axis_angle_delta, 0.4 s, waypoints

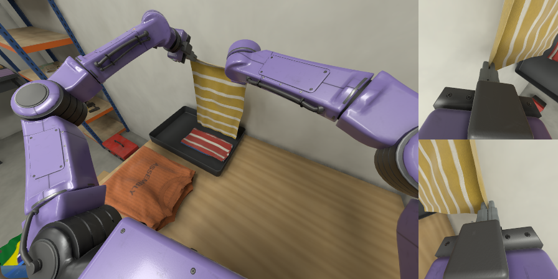R 678 116 1232, 90 12 -43, 44 -7 90, 5. L 716 346 1237, 80 -13 -59, -58 9 -81, 2. Base. Head 22 48. Camera 124 30 1447, 62 25 -74, 37 -93 0

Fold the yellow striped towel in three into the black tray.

right position: -6.2 1.1 -2.3; rotation: 0.18 0.98 0.03 1.2; gripper: 0.0
left position: -6.3 1.2 -2.2; rotation: -0.21 0.89 0.40 1.1; gripper: 0.5
base: 0.0 0.0 0.0
